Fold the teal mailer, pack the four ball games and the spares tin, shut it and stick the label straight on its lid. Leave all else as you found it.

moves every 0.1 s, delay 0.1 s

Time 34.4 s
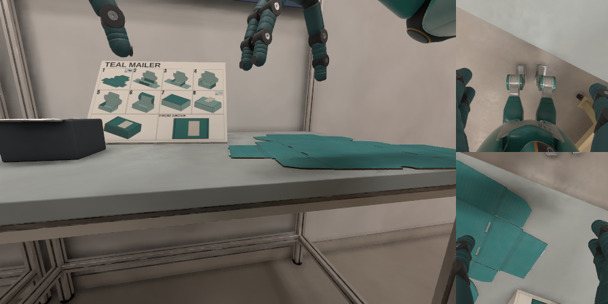C511 R520478320499600500416499445126t500425646i512574647m488574647e586454333 L458479288500600499584500554126t500575645i512426647m488426647e394449260 E467511

hold
R500498500 L500498500
R500493500e499495500 L500493500e501495500
R500487500e499490500 L500487500e502489499
R500482499e499486500 L500482499e502484499
R500477499501500500500e497483501 L500477499501500500500e503480498
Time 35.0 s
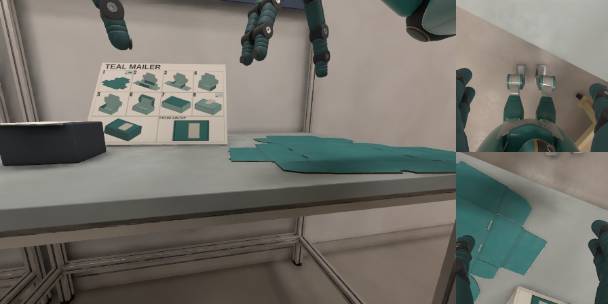C511 R520476320499600500416499445126t500425646i512574647m488574647e585454333 L458477287500600500584500555126t500575645i512426647m488426647e394449260 E467511

R500477500e498481500 L500477500e502478498
R500478500e501479498 L500478500e502477496
R500481500500500500500e501481498 L500480500e502479497
R500482500e501482498 L500482500e502480497
R500480500e502480498 L501481500500500501500e502478497
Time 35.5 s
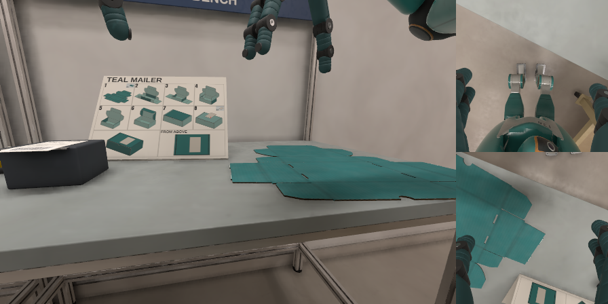C511 R521475319499600501416500445126t500425646i512574647m488574647e585454331 L458476286500600500584500555126t500575645i512426647m488426647e396449257 E467511

R501478500500500501500e502478496 L501478500e503476495
R501475499e502476496 L501475499501500500500e502474493
R500476499e501476496 L500476499e502474492
R500477500501500500500e501476496 L500477499e503473491
R500479500e502476494 L500478500e503473491
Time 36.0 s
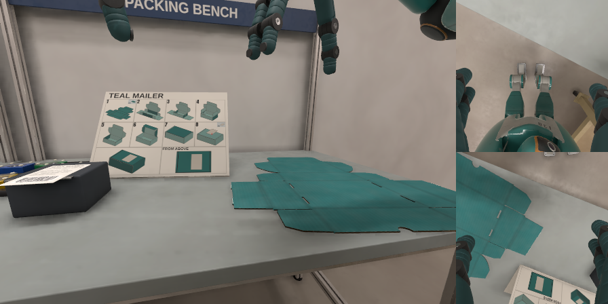C511 R522476317498600501416499445126t500425646i512574647m488574647e587456328 L460477285499600501584500555126t500575645i512426647m488426647e398449252 E467511

R501481499e502479495 L500481500e504477491
R501479499e502479494 L500479499500500501500e505476490
R500476500e502476492 L501477499e506471487
R500479500e502477491 L500479500e506472485
R500482500e503479490 L500482500500500499500e506475484
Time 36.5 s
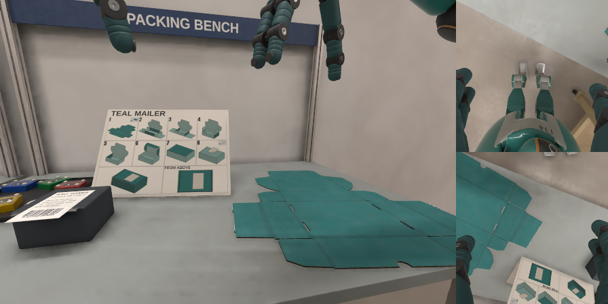C511 R523479316498600502416499445126t500425646i512574647m488574647e589459323 L461480283498600501584501555126t500575645i512426647m488426647e402450245 E467511

R499486501e503481489 L499486501e507479483
R499493502499500500500e502486489 L499493502499500499500e508485484
R499500502498500499500e501494494 L499501502498500499500e505494491
R499503501 L499504501
R499502501 L499503501
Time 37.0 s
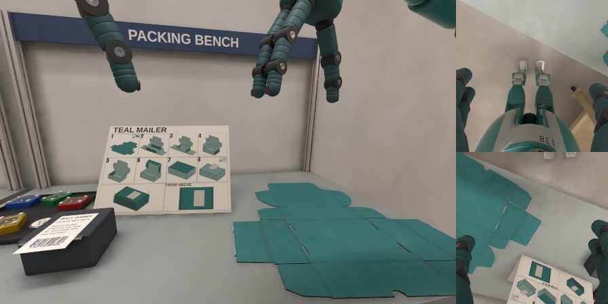C511 R523488316500600499416499445126t500425646i512574647m488574647e590463318 L461489283500600499584500555126t500575645i512426647m488426647e406452237 E467511

hold
hold
hold
R500499500
R499500501
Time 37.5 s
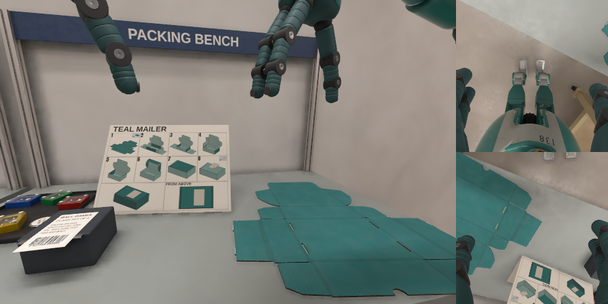C511 R523487316499600500416499445126t500425646i512574647m488574647e590463318 L461488283500600499584500555126t500575645i512426647m488426647e405453237 E467511

R499501501500500501500
R499502501501501502500
R499503502501501502500e507497497
R499504503501501503500e508496496
R498505505501501504500e510497495
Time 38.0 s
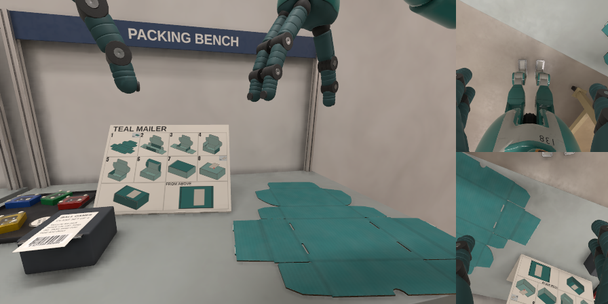C511 R522488317497600501416498446126t500425646i512574647m488574647e591462317 L461488283500600499584500555126t500575645i512426647m488426647e405452237 E467511

R498507506501501504500e510497494
R498508506502501504500e511497494
R497509507502501505500e513495493
R498510508502501506500e513496492
R498508510504501506500e515493490
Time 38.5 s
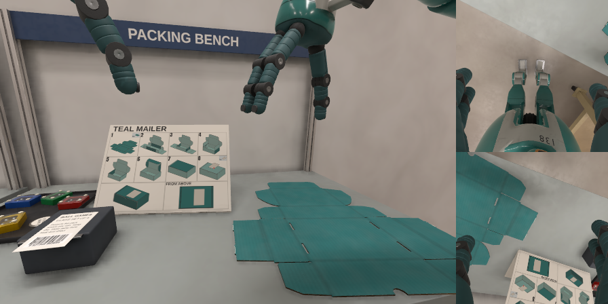C511 R521493320489599503415492448126t500425646i512574647m488574647e597461315 L461488283500600499584500555126t500575645i512426647m488426647e405452237 E467511

R499510511504501506500e516493489
R500511512505501507500e516494488
R501511514505501507500e519492486
R502511515506500507500e518491485
R503511515507500508500e518490483
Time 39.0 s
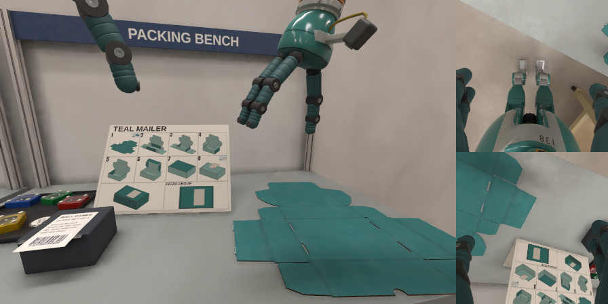C511 R520499327478597512415487448126t500425646i512574647m488574647e605457309 L461488283500600499584500555126t500575645i512426647m488426647e405452237 E467511

R504510515507500508500e517488482
R504509516508500508500
R503508517508500509500
R503508517508501509500
R502506518508502510500
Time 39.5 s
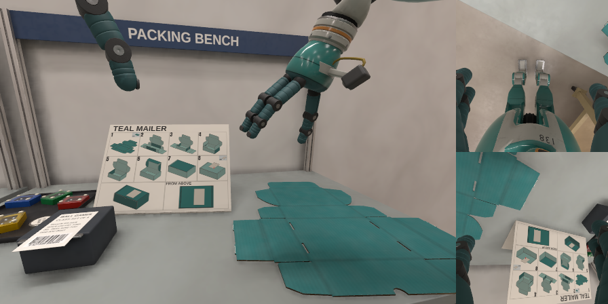C511 R522504337463590525418481446126t500425646i512574647m488574647e614452300 L461487283500600500584500555126t500575645i512426647m488426647e405452237 E467511

R499504517507503513500
R495502517506505515500
R490499517504507518500
R485497517501508522500
R480495517497509525500
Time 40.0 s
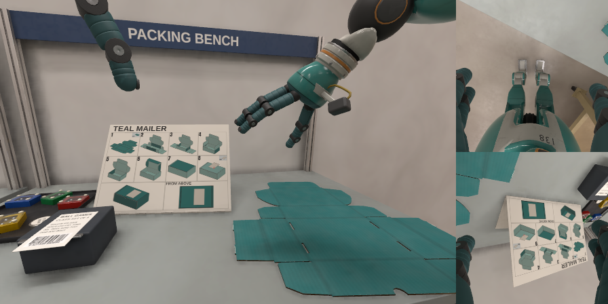C511 R518505346444573538420464451126t500425646i512574647m488574647e618449293 L461487283500600500584500555126t500575645i512426647m488426647e405452237 E467511

R474493515493509528500
R470492512488509531500e494511512
R468491508485507532500e492512514
R468489504482504531500e490514516
R469492500478502530500e488516517 Le499501501
